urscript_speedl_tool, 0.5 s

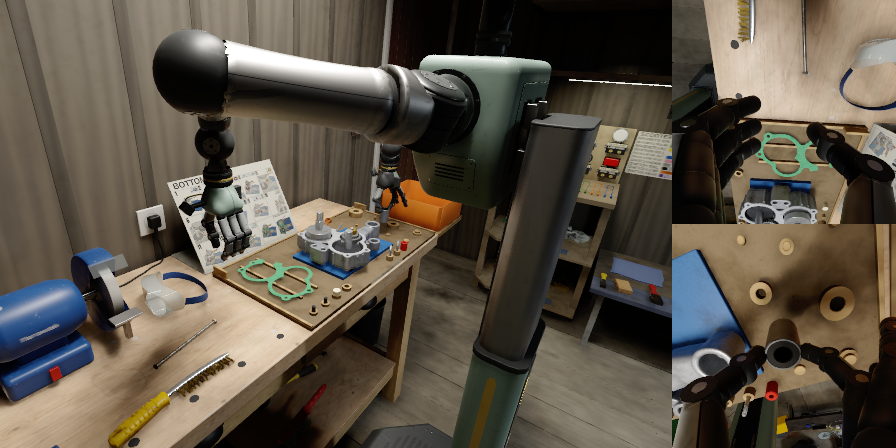R 209 512 1338, 0 100 0, 79 0 61, 29, tips 0 -25 145, 23 89 140, 0 22 146, -23 89 139. L -236 399 762, 1 100 0, -79 1 61, 42, tips 0 31 144, 23 -30 146, 0 -29 146, -23 -29 146. Base. Camera 632, 2 40 92, 100 -4 0

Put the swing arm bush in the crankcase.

speedl(in_tool([-0.055, -0.150, -0.088, 0.00, 0.00, 0.00]), a=5) # right
rq_move(226) # right
set_thumb([0.000, 0.000, 0.000]) # right
set_index([0.000, -0.011, 0.006]) # right
set_middle([0.000, 0.000, 0.000]) # right
set_ring([0.000, -0.013, 0.008]) # right
speedl(in_tool([0.001, 0.000, 0.000, 0.00, 0.00, 0.00]), a=5) # left
rq_move(170) # left
set_thumb([0.000, 0.000, 0.000]) # left
set_index([0.000, 0.000, 0.000]) # left
set_middle([0.000, 0.000, 0.000]) # left
set_ring([0.000, 0.000, 0.000]) # left
set_base([0.000, 0.000, 0.000])
